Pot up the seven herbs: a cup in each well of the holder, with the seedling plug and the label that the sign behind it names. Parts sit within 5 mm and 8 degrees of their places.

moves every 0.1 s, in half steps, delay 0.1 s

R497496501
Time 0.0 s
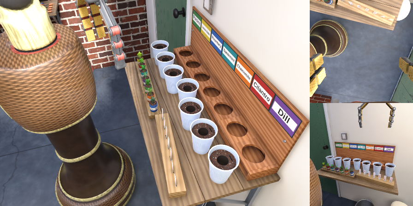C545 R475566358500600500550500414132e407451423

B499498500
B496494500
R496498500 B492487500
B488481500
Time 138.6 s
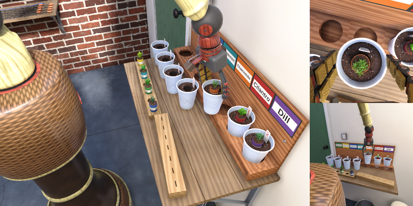C545 R555637406521597513550501413088e468494395

R533498512499502497500
R513496506
R503494502
hold
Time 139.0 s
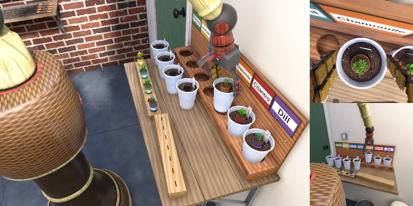C545 R561638408522597512549500413088e470497396

hold
R505512503
R511530505
R510544504
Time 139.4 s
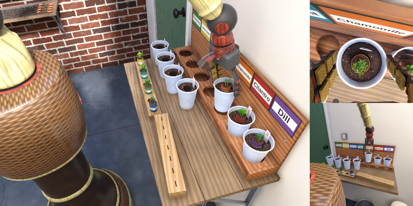C545 R562640408522597512549500413088e473500397

R502544501
R496536500
R496524500501500498510
R494510501500500500505
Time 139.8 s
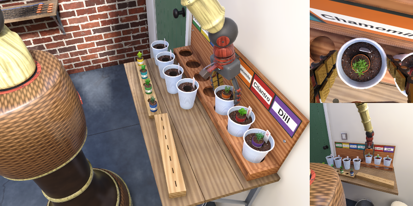C545 R564649409523597512549500413088e476506397

R494502501500500500500
R497496501
hold
hold
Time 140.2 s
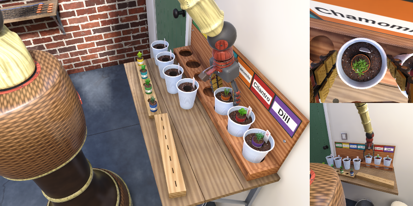C545 R564650409522597513549500413094e476507397

hold
hold
R496474500
R494450501
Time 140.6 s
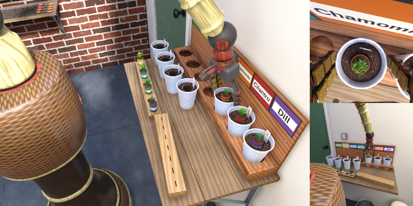C545 R564649409522597513549500413093e475506397

R493426503
R485420509
R467436526499502502500
R442464546498504506500
